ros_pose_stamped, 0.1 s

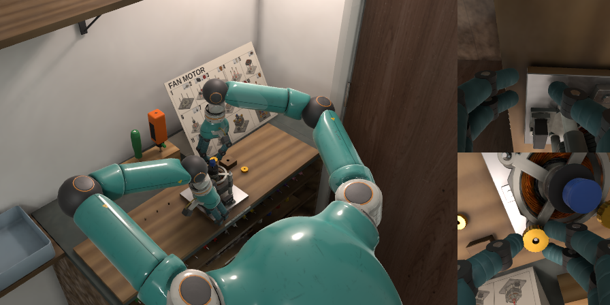R 551 -115 132, 0 5 -100, 9 99 5, 17, tips 0 -17 146, 12 17 147, -12 15 147. L 424 -30 42, 8 -28 -96, 98 19 3, 26, tips 0 22 145, 12 -21 146, -12 -22 146. Base. Camera -371 440 1046, 64 -42 -64, -56 -83 -1
right_pose: {position: {x: 0.5513, y: -0.1149, z: 0.1316}, orientation: {x: -0.044, y: -0.999, z: -0.025, w: 0.000}}
right_gripper: {position: 0.0165}
right_thumb: {thumb_x: 0.0000, thumb_y: -0.0173, thumb_z: 0.1456}
right_index: {index_x: 0.0115, index_y: 0.0173, index_z: 0.1466}
right_middle: {middle_x: -0.0115, middle_y: 0.0153, middle_z: 0.1468}
left_pose: {position: {x: 0.4244, y: -0.0305, z: 0.0423}, orientation: {x: 0.632, y: 0.761, z: -0.083, w: 0.121}}
left_gripper: {position: 0.0265}
left_thumb: {thumb_x: 0.0000, thumb_y: 0.0221, thumb_z: 0.1452}
left_index: {index_x: 0.0115, index_y: -0.0214, index_z: 0.1463}
left_middle: {middle_x: -0.0115, middle_y: -0.0216, middle_z: 0.1462}
base: {forward: 0.0000, left: 0.0000, turn_left: 0.000}

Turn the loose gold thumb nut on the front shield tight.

right_pose: {position: {x: 0.5514, y: -0.1149, z: 0.1305}, orientation: {x: -0.079, y: -0.997, z: -0.025, w: -0.001}}
right_gripper: {position: 0.0000}
right_thumb: {thumb_x: 0.0000, thumb_y: 0.0067, thumb_z: 0.1340}
right_index: {index_x: 0.0115, index_y: -0.0022, index_z: 0.1390}
right_middle: {middle_x: -0.0115, middle_y: -0.0033, middle_z: 0.1392}
left_pose: {position: {x: 0.4219, y: -0.0281, z: 0.0300}, orientation: {x: 0.631, y: 0.763, z: -0.089, w: 0.106}}
left_gripper: {position: 0.0290}
left_thumb: {thumb_x: 0.0000, thumb_y: 0.0243, thumb_z: 0.1471}
left_index: {index_x: 0.0115, index_y: -0.0207, index_z: 0.1462}
left_middle: {middle_x: -0.0115, middle_y: -0.0214, middle_z: 0.1458}
base: {forward: 0.0000, left: -0.0001, turn_left: 0.000}
